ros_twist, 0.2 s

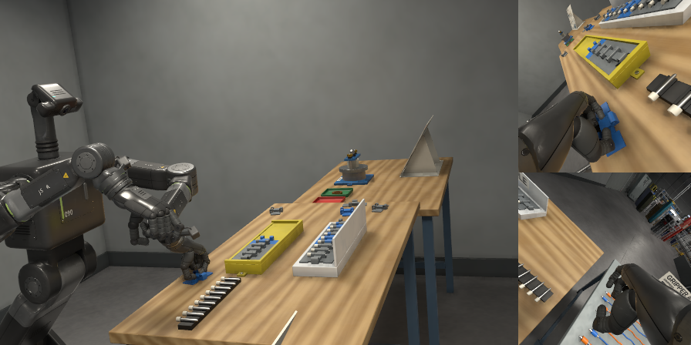R 601 -402 231, 0 0 -100, 99 17 0, 21, tips 17 22 106, 17 73 107, 6 44 74, -10 40 66, -22 39 60. L 462 -3 0, 0 0 -100, -21 -98 0, 8, tips 18 -30 106, 18 -62 107, 6 -43 72, -10 -40 64, -21 -39 58. Base. Camera 1253 -1411 580, -37 91 -18, 93 35 -11

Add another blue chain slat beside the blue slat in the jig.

right_twist: {linear: {x: 0.000, y: 0.000, z: 0.000}, angular: {x: 0.00, y: 0.00, z: 0.00}}
right_gripper: {position: 0.022}
right_thumb: {thumb_x: 0.000, thumb_y: 0.000, thumb_z: 0.000}
right_index: {index_x: 0.000, index_y: 0.000, index_z: 0.000}
right_middle: {middle_x: 0.000, middle_y: 0.000, middle_z: 0.000}
right_ring: {ring_x: 0.000, ring_y: 0.000, ring_z: 0.000}
right_little: {little_x: 0.000, little_y: 0.000, little_z: 0.000}
left_twist: {linear: {x: 0.019, y: 0.043, z: 0.137}, angular: {x: 0.01, y: 0.01, z: -0.18}}
left_gripper: {position: 0.000}
left_thumb: {thumb_x: -0.002, thumb_y: -0.006, thumb_z: -0.001}
left_index: {index_x: 0.001, index_y: 0.005, index_z: -0.001}
left_middle: {middle_x: 0.000, middle_y: 0.000, middle_z: -0.014}
left_ring: {ring_x: 0.000, ring_y: 0.000, ring_z: -0.013}
left_little: {little_x: 0.003, little_y: 0.000, little_z: -0.006}
cmd_vel: {linear: {x: 0.000, y: 0.000}, angular: {z: 0.00}}
